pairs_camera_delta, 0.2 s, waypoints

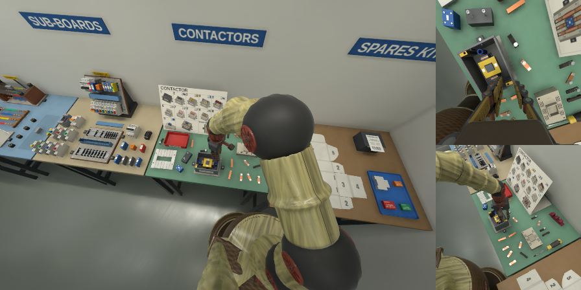R -2 54 901, 1 48 87, 48 -77 42, 29. Camera 929, 0 -47 -88

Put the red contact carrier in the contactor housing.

position x=+31 y=-44 z=+28 rotation rx=+0.4 ry=-2.4 rz=-4.4 grip=+10
